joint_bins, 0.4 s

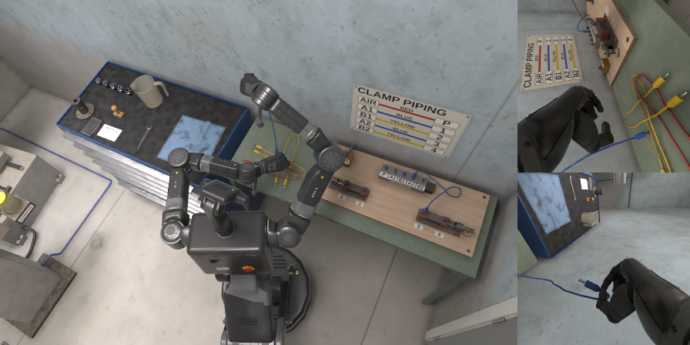R joints 139 33 -78 78 94 -78 -34, 531 -136 500, 72 -25 -65, 33 94 0, 0, tips 18 39 107, 19 52 109, 7 45 62, -10 44 56, -22 42 51. L joints 97 6 -89 115 35 -65 9, 424 -171 119, 78 -6 -62, 8 100 0, 11, tips 17 -29 106, 18 -65 107, 6 -44 74, -10 -40 66, -22 -40 59. Torso joints 234. Base. Camera -414 -349 1594, 46 16 -87, 3 -99 -16

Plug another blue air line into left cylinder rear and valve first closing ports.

123 126 127 117 127 131 117 1 128 128 128 128 128 128 128 128 128 128 128 128 128 128 128 128 128 128 128 128 128 128 28 128 128 128 128 128 128 128 128 128 128 128 128 128 128 128 128 128 128 128
